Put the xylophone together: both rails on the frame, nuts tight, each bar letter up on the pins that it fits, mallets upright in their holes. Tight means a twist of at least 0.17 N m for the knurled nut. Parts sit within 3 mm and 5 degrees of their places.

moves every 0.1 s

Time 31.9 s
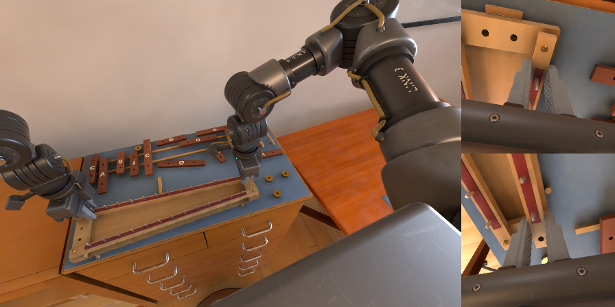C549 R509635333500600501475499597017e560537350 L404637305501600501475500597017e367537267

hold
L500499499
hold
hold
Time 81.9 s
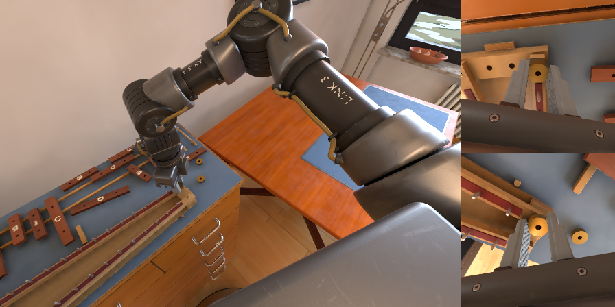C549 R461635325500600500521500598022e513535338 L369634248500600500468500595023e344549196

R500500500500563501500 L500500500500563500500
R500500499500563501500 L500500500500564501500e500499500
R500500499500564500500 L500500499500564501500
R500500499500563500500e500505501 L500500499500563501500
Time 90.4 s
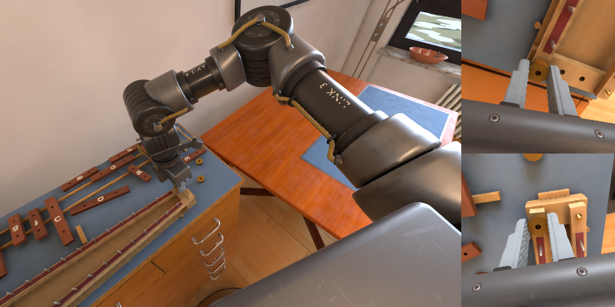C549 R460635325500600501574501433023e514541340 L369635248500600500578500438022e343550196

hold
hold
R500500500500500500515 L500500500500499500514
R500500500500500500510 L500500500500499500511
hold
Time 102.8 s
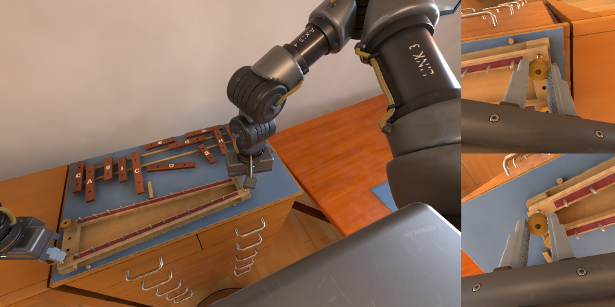C549 R511628323500600500402500482023e556522346 L401628275500600500400500501023e354535246

hold
hold
hold
hold
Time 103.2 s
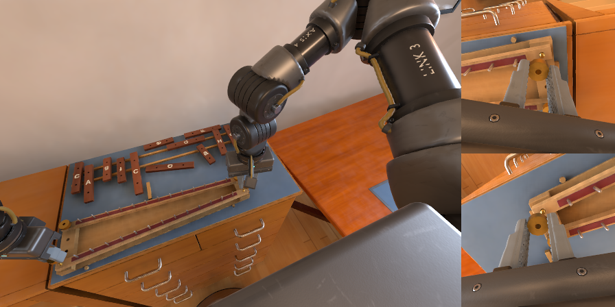C549 R511628323500600500402500482023e555522345 L401628275500600500400500501023e353535246

hold
hold
hold
R499507500 L500506498
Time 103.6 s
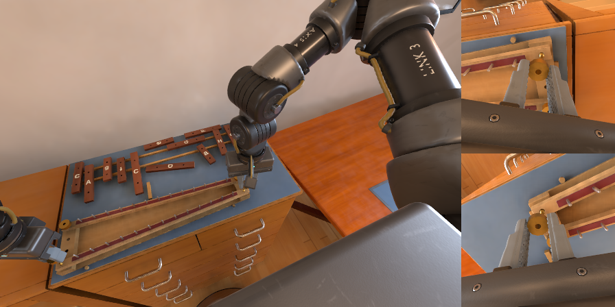C549 R511628323500600500402500482023e555522345 L401628275500600500400500501023e353535246

R496513500 L498513497
R496516499 L497516497
R497513500500504500500 L498513498500504500500
R499508500500524500500 L500508499500524500500
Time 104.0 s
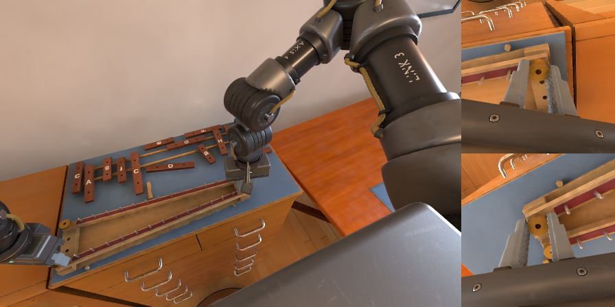C549 R510634323500600500401500487023e553527347 L400634274500600500400500506023e353540246

R501502500500546500500e499501500 L501502500500546500500
R501501500500558500500 L501501500500558500500
R500501500500561500500 L501501500500561500500e499500500
R500501500500561500500 L500501500500562500500
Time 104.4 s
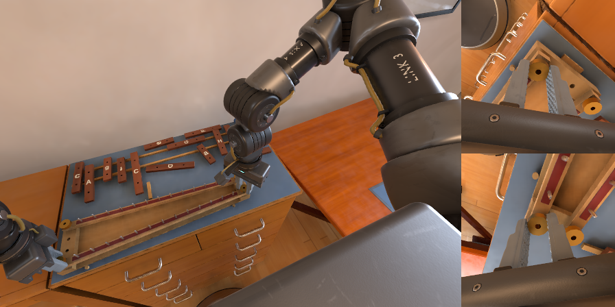C549 R510634323500600500422500563022e552528347 L400634274500600500436500576023e352541246

R500501500500561500500e500500500 L500501500500562500500
R500501500500561500500 L500501500500561500500
R500501500500561500500 L500501500500561500500e501500501
R500501500500561500500 L500501500500562501500
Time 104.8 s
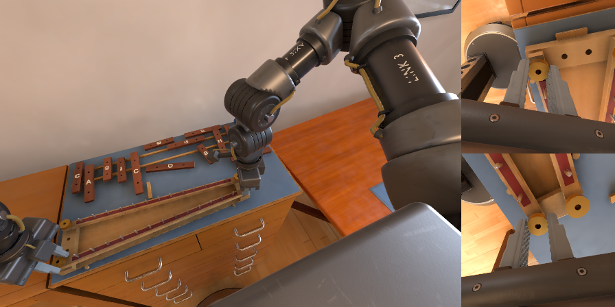C549 R510634323500600500498500600022e553528347 L400634274500600500517500599023e352541246

R500501501500561500500e497499499 L500501500500561501500
R500501501500561500500 L499501500500561500500
R500501501500561500500 L499501501500561500500
R500501501500561500500 L499501501500561500500e500500499
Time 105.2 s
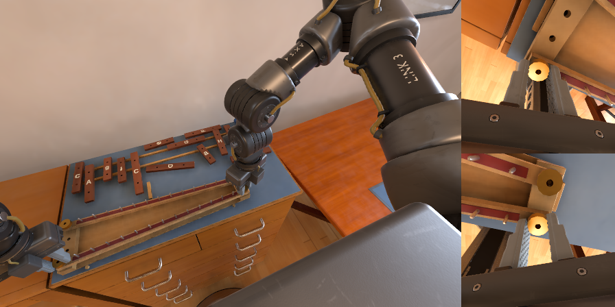C549 R510634323499600500574500567022e553528347 L400634274500600500586500551023e352542246

R500501501500561500500 L499501501500561500500
R500501501499561500500e499499499 L499501501500561500500
R500501501499561500500 L500501501500562500500e500498500
R500501501500561500500 L500501501500562500500e504491503
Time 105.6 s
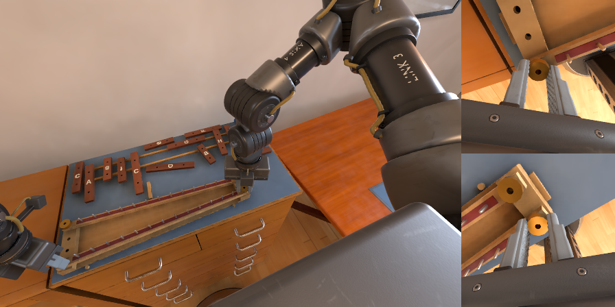C549 R510634323500600500599500487022e553528347 L400634274500600500594500467023e352542246

R501501501500561500500 L500501502500562501500
R501501501500561500500 L500501502500561501500
R501501501499561499500 L500501502500561500500e501500501
R501501501499561500500 L500501502500561500500
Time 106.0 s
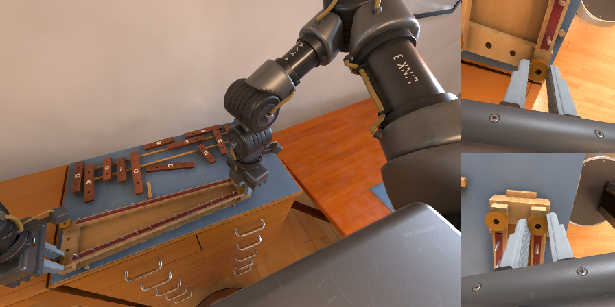C549 R510634323500600500554500416022e553528347 L400634274500600500536500407022e353540246

R501501501500562500500e499499500 L500501501500561500500
R501501501500561499500 L501501501500561500500
R501501501500561499500 L501501501500562500500
R501501500500561500500e500500500 L501501501500562501500e501500502
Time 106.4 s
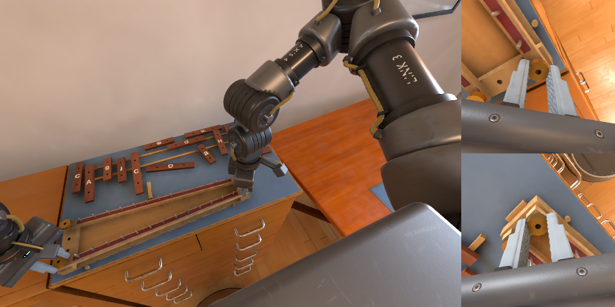C549 R510634323500600500471500404022e553529347 L400634274500600500452500412022e353541246

R501501500500557500500 L501501501500557501500
R501500500499537500500 L501501501500537500500
hold
hold
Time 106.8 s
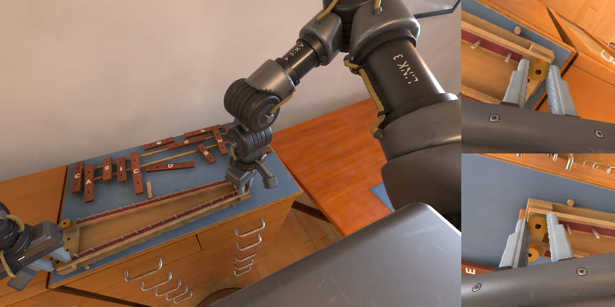C549 R510634323500600500433500426022e553528347 L400634274500600500419500441022e353540246

R501500500500500500500 L501501500500500500500
hold
hold
L500500500
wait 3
R501501500500475500514 L500500500500476500515
R501500500500450500509 L500501500500453500509
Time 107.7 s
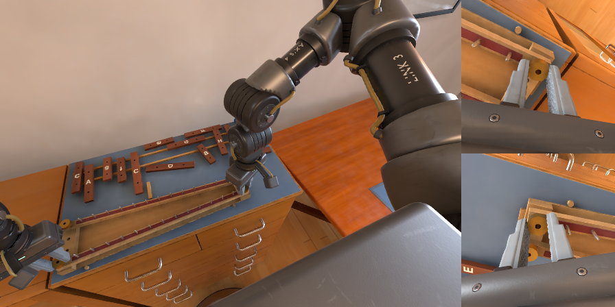C549 R510634323500600500442500418022e553528347 L400634274500600500426500433023e353540246

R501500500500438500500e499499500 L500501500500442500500e501499500
R500500500500437500500 L501500500500441500500
R500500500500437500500 L500499500500441500500
R500500500500437500500e499499500 L500500499500441500500e500498499
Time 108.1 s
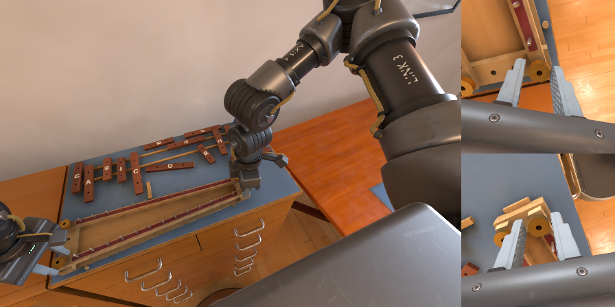C549 R510634323500600500526500404031e553529347 L400634274499600500500500400031e353540246

R500500500500437500500 L500500499501441500500
R500500500500436500500 L501500499501441500500
R500500500500437500500e499499500 L501500500500442500500e500498500
R500500500500437500500 L500500500500441499500
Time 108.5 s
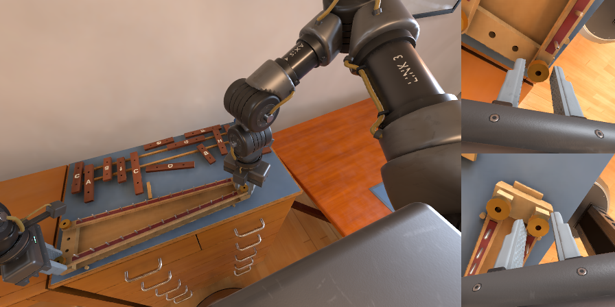C549 R510634323500600500592500460031e553528347 L400634274500600500574500433031e353540246

R500500500500437501500 L500499500500441500500
R500500499500437501500e500499500 L500499500500442500500e501497500
R500500499500438500500 L501500500500442500500
R500499500500438500500 L501500500501441500500
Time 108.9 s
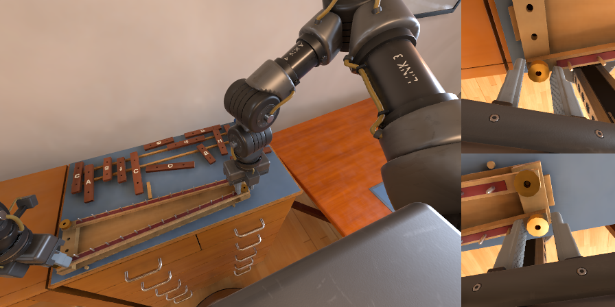C549 R510634323500600500588500547031e552528347 L400634274500600500600500509031e353539246

R500499500500437500500e501500500 L500500500500441500500e501498501
R500500500500436501500 L500500500500441500500
R500500500500437501500e499499499 L500500500500441500500
R500500500500438500500 L501500500500441500500
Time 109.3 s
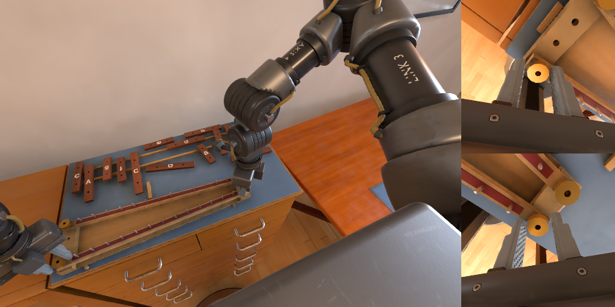C549 R510634323500600500519500598031e553528347 L400634274500600500560500580031e353539246

R500500500500437500500 L500499500500441500500e501497501
R500500500500436500500 L500500500500441500500
R500500500500437501500e502499500 L500500500500442500500
R501500500500437500500 L501500500500441500500
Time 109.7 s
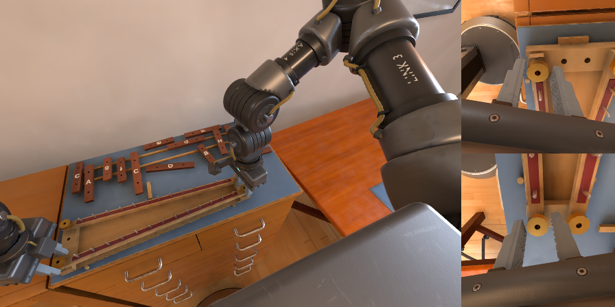C549 R510634323500600500435500576031e553528347 L400634274500600500480500598031e353538247

R501500500500437500500 L500499500500441500500e500497500
R500499500500437500500 L500500500500441500500
R499499500500438500500e500499500 L500500500500442500500
R500500500500446500469 L500500500500441500500
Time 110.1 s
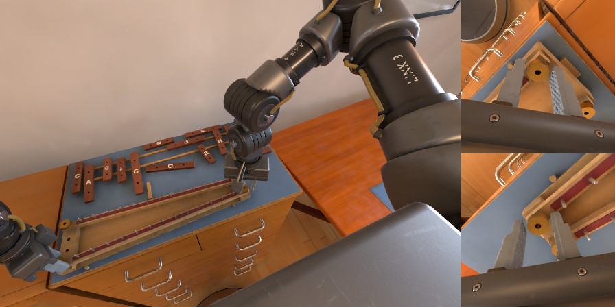C549 R510634323500600500400500498031e553528347 L400634274500600500414500552031e353538247

R500500500500486500500e499498499 L500500500500441500500e500497500
R500500499500532500500 L500500500501449500469
R500500500500558500500 L500500500501489500500
R500500500500563500500e500500500 L500499500500533500500e499500499
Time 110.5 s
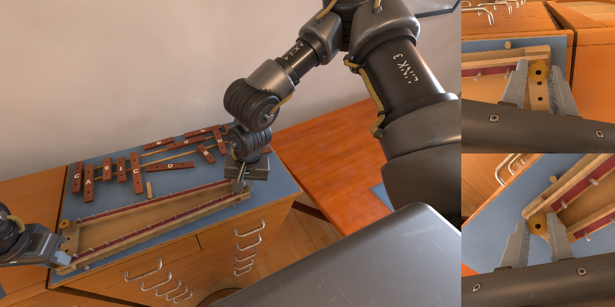C549 R510634323500600500402500519022e553528347 L400634274499600500400499496024e353537247

R500500500500563500500 L500500499499558500500
R500500500500563500500e499499500 L500500499499563500500e500499500
R500500500500563500500 L500500500500563500500
R500500500500563500500 L500500500500563500500
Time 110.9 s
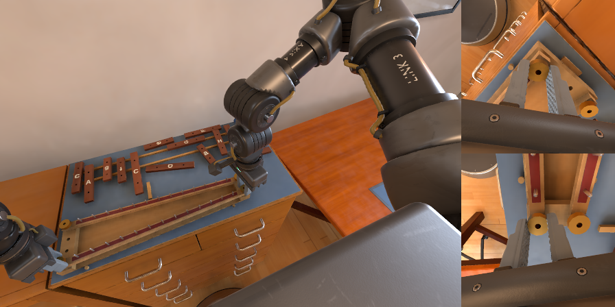C549 R510634323500600500453500588022e552528347 L400634274500600500430500572022e353538247

R500500500500564500500e500499500 L500500500500563500500e500500499
R500500500500564500500 L499500500500564501500
R500500500500563500500 L499500500500564501500
R500500500500563500500e500500500 L499500500500563501500
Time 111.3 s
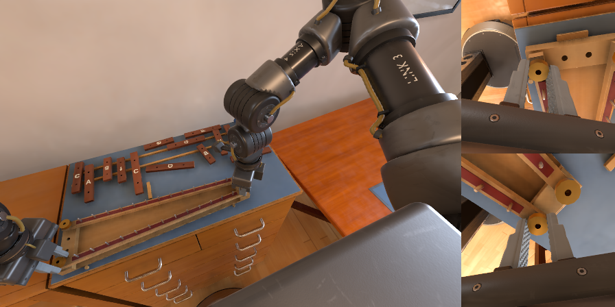C549 R510634323500600500539500592022e553528347 L400634274500600500512500599022e353539246

R500500501500564500500 L499500501500564501500
R500500501500563500500 L499500501500563501500e500499501
R500500501500563500500 L499500501500563501500
R500500501500563500500e500500500 L500500501500563501500
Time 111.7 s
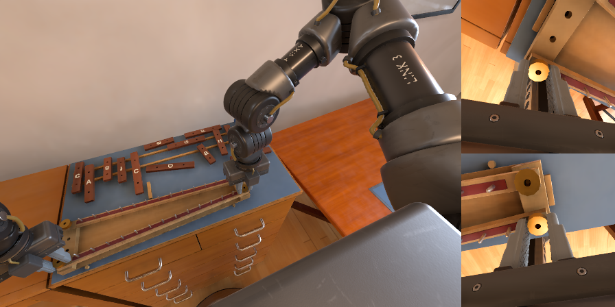C549 R510634323500600500596500527022e553529348 L400634274500600500585500552022e353539246

R500500501500564500500 L500500502500564501500
R501500500499563500500e500498499 L500500502500563501500e501499501
R501500500499563500500 L500500502500562500500
R501500500500563500500 L500500502500563500500
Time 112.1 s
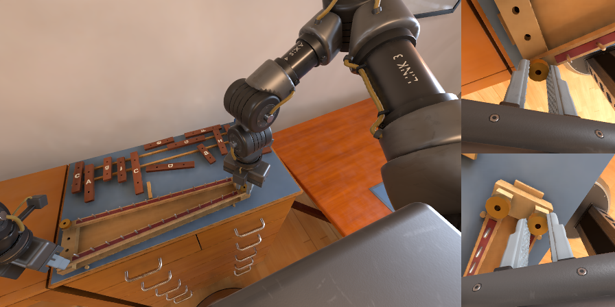C549 R510634323500600500581500441022e553528347 L400634274500600500594500466022e353539246

R501500500500563500500e500500500 L500500502501563500500e500500500
R501500500500563500500 L501500501501563500500
R501500500500563500500 L501500501500563500500
R501500500499563500500e502500500 L501500501500564500500
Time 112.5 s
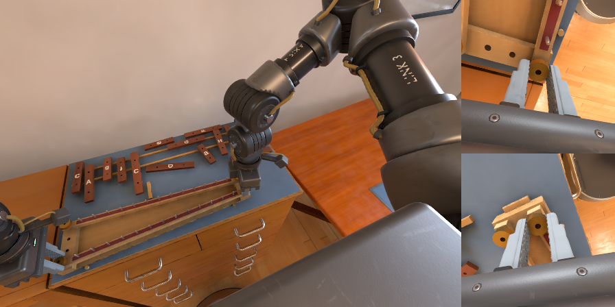C549 R510634323500600500505500400022e553529347 L400634274500600499532500405022e353540246

R501500500499563500500 L501500501501563500500
R501500500500559500500 L501500501500563500500e499499500
R501500500500538500500 L501500501500563500500
R501500499499515500500 L501500500500559500500
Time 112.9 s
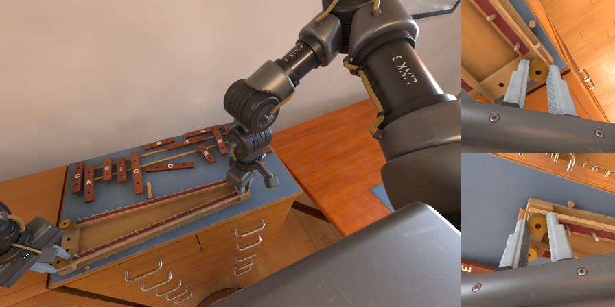C549 R510635323500600500434500425022e553529347 L400634274500600500446500416022e353541246

L501500500500538500500
hold
hold
hold
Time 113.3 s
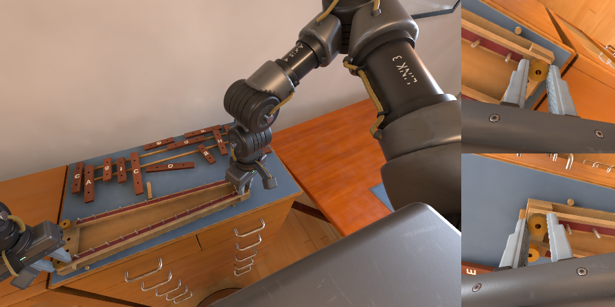C549 R510634323500600500432500426022e553529347 L400634274500600500421500439022e353541246

R501500499500475500514 L501500500500475500514e501496501
R501500499500450500509 L501500500500450500509
R501500500500437500500e499498499 L501500500500438500500
R500500501500437500500 L500500500500437500500
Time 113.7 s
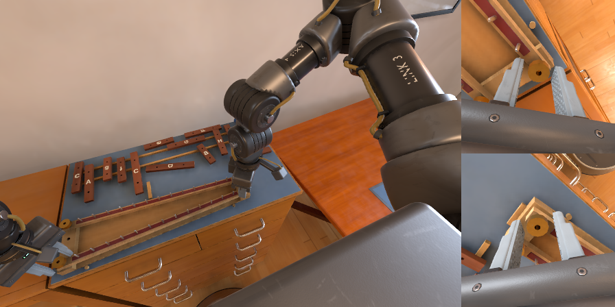C549 R510634323500600500481500402035e553529347 L400634274500600500465500406031e353540246

R500500500500437500500 L500500500501437500500e499498499
R500500499500437500500 L500500499501437500500
R500499500500436500500e499498499 L500499499500437500500
R500500500500437500500 L500500500500437500500
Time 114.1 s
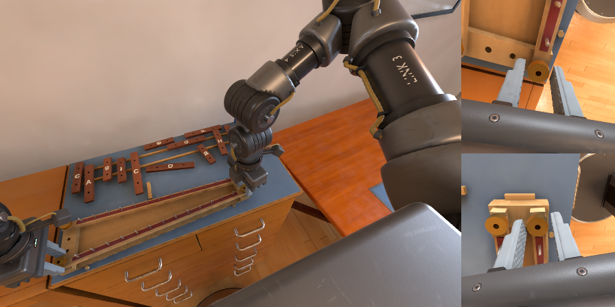C549 R510634323500600500565500424031e553529347 L400634274500600500551500414031e353540246

R500500500500437500500 L500500500500437500500e501497501
R500500500500437500500 L500500500500436500500
R500500500500437500500e500498500 L500499500500437500500
R500500500500437500500 L500500500500437500500
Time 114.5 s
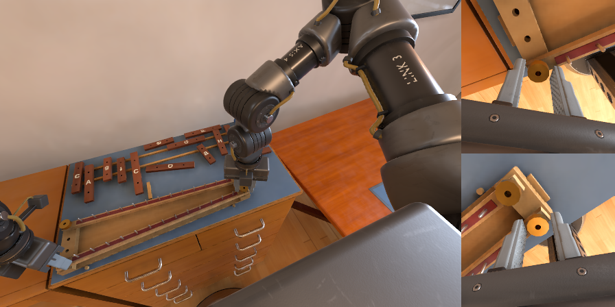C549 R510634323500600500600500503031e553528347 L400634274500600500599500487031e353540246

R500499500500437500500 L500500500501438500500e502497501
R500499500500437501500 L500500500501438500500
R500500500500437501500e499499499 L501499500500437500500
R501501500500437500500 L501500500500436500500
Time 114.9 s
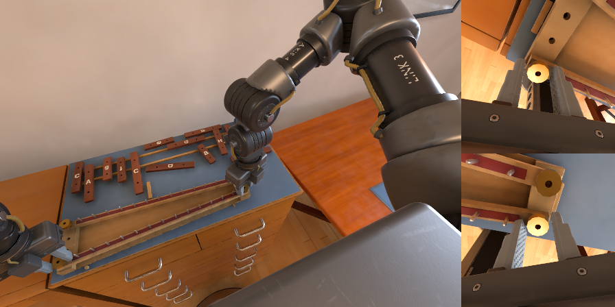C549 R510634323500600500560500580031e553528347 L400634274500600500573500569031e353539246

R500500500500437500500 L500500500500437500500
R500500500500437500500e500500500 L499500500500437500500e500498499
R500500499500436500500 L500500500500436500500
R500500499500437500500 L501500500500437500500
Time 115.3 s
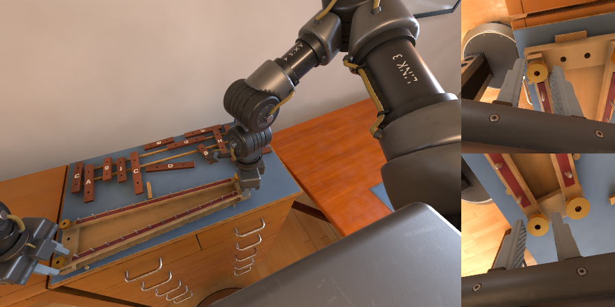C549 R510634323500600500475500597031e552528347 L400634274500600500491500600031e353538247

R500499500500437500500e500499500 L501500499500438500500e500498500
R500500501500438501500 L500500500501438500500
R500500500500437500500e500498500 L500500500501437500500
R500500499500437500500 L500500500500436499500
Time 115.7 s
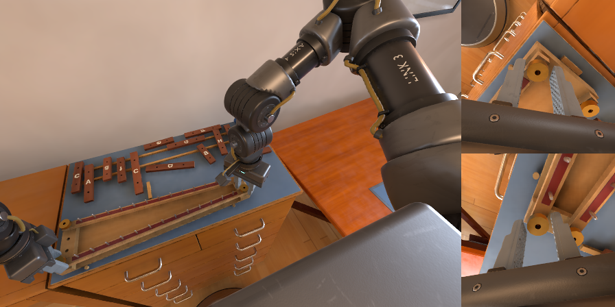C549 R510634323500600500409500542031e553528347 L400634274499600501418499557031e353538247

R500499500500436500500e499497499 L500499500500436499500e501496500
R500500500500444500469 L500500499500445500469
R500500500500486500500 L500500500500486500500
R501500500500532500500 L500500500500532500500
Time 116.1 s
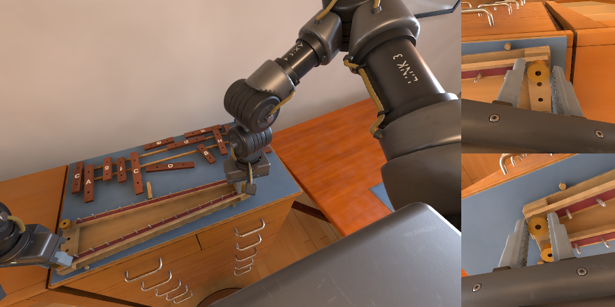C549 R510634323500600500402500479023e552528347 L400634274500600500400500496026e354537247

R500500500500558500500e500499500 L500499500500558500500e500500499
R500500500500563500500 L500499500500563500500
R500500500499564500500 L500500500500563500500
R501500500499564500500e500499500 L500500500500563501500e500500500
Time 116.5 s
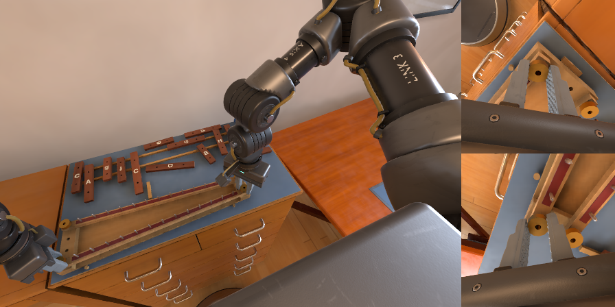C549 R510634323500600500420500560022e553528347 L400634274500600500431500572023e353538246

R501500500500563500500 L500500500500563501500
R501500500500563499500 L500500500500563501500
R501500500500563499500 L500500500500563500500e501500500
R501500500500563500500e500499500 L500500500500563500500
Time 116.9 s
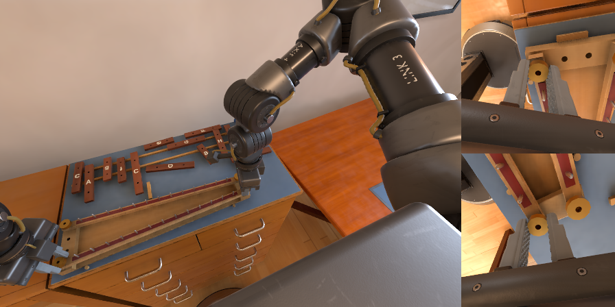C549 R510634323500600500496500600022e553528347 L400634274500600500513500599023e353539246

R501500500500563500500 L500500501500563501500
R501500500500562500500 L500499501500563501500
R500500500499563500500e500499499 L500499501500563500500
R500500500499563500500 L500500501500563500500
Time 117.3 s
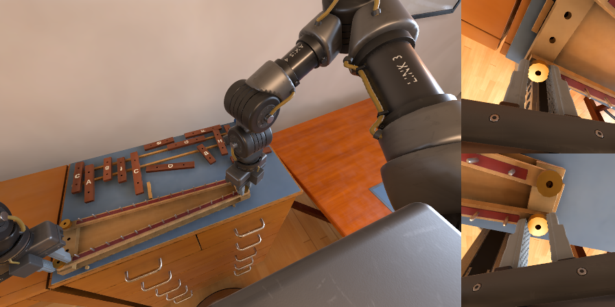C549 R510634323500600500576500565022e553528347 L400634274500600500586500552023e353539246

R500500500500563500500 L500500501500563500500e500500500
R500500500500563500500 L500500501500563500500
R500500500499563500500 L500499501500563500500
R500500500500563500500e500499500 L500500501500562500500e500500500
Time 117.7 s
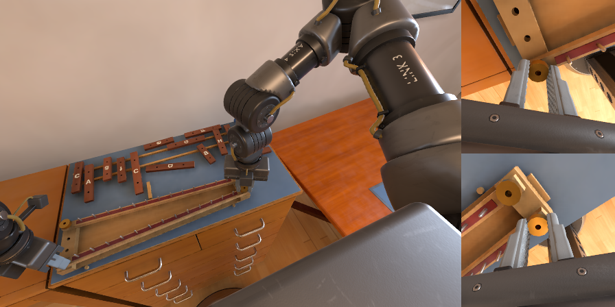C549 R510634323500600500598500482022e553529347 L400634274500600499594500465023e353540246

R500500500500563500500 L500500501501563500500
R500500500500563500500 L500500501501563500500
R500500500499563500500e500500500 L500499501500563500500e500500500
R500500500499563500500 L500500501500563500500
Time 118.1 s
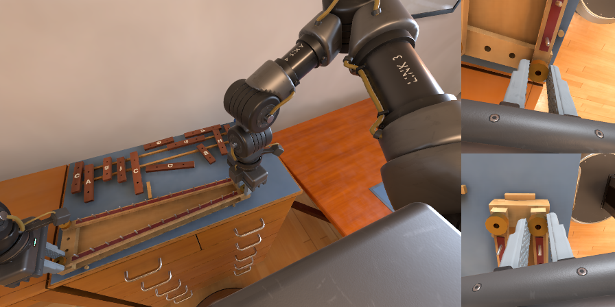C549 R510634323500600500548500412022e553529347 L400634274500600500532500405023e353540246

R500500500500563500500 L500500501500563500500
R500500500500563500500e501500500 L500500500501563500500e500500499
R500500501500564500500 L500500500500564500500
R500500501500559500500 L500499500500560500500
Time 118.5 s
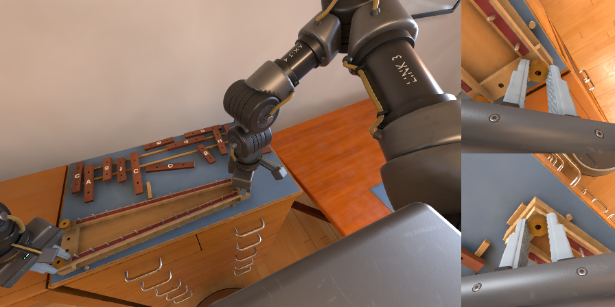C549 R510634323500600500461500408022e552529347 L400634274500600500446500416023e353540246

R500500500500538500500 L500499500500538500500
R500500500500515500500 L500500500500515500500
R500500500500503500500
hold
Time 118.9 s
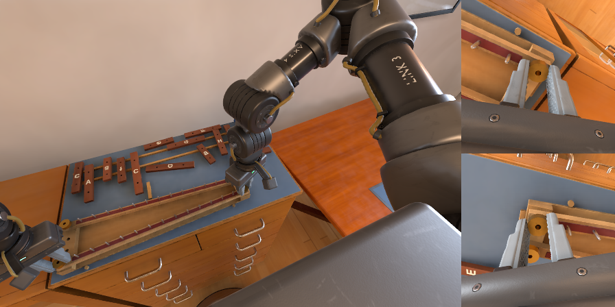C549 R510634323500600500432500426022e553529348 L400634274500600500421500439023e352541246

hold
R500500500500475500514e500497500 L500499500500475500515
R500500500500450500509 L500499500500450500509
R500500500500438500500e500498499 L500499500500438500500e501496502
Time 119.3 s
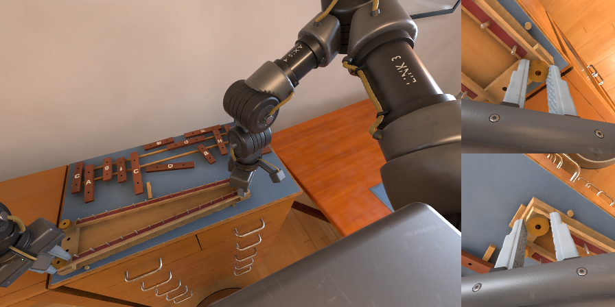C549 R510635323500600500471500404031e553529347 L400635274500600500455500411023e352541246

R500500500500438500500 L500499500500438500500
R501500500500437500500e501498500 L500500501500437500500
R500500500499437500500 L500500501500437500500
R500500500500437500500 L501500500500437500500e502497502
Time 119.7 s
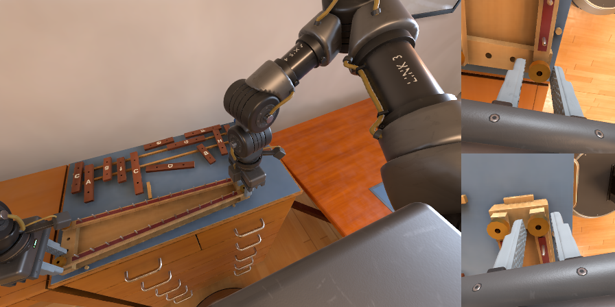C549 R510634323500600499556499417031e553529347 L400634274500600500541500409032e353540246

R500500500500437500500 L501500499500436500500
R500500500500437500500e499498500 L500499499501437500500
R500500500500437500500 L500499500501438500500
R500500499500437501500e501498500 L500500500500438500500
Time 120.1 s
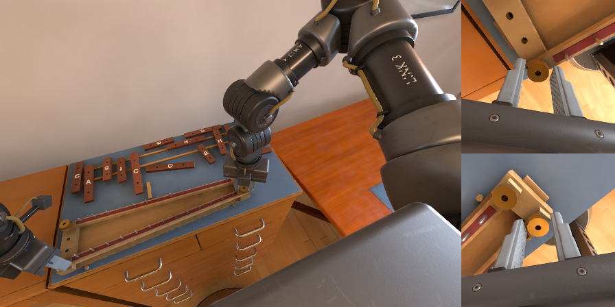C549 R510635323500600500600500493031e552529347 L400634274500600500597500475032e353540246

R500500499500438501500 L500501500500437500500
R500499500500437500500 L500500500500436500500e501497501
R501500500500436500500 L500499500500436500500
R500500500500436500500e500498500 L500499500500437500500
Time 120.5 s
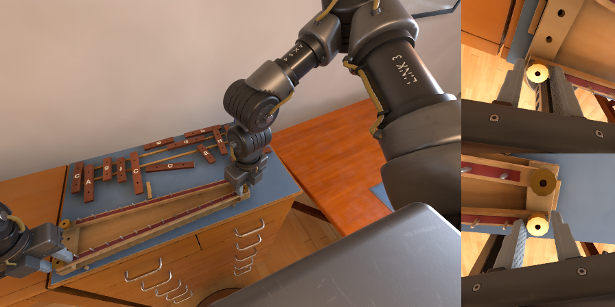C549 R510634323500600500568500573031e553529347 L400634274500600500579500561032e353539246

R500500500500437501500 L500500500500437500500
R500499500500438501500 L500500500500437500500e502497502
R500500500500437500500 L500500500500437500500
R500500500500437500500e497498499 L501500500500437500500
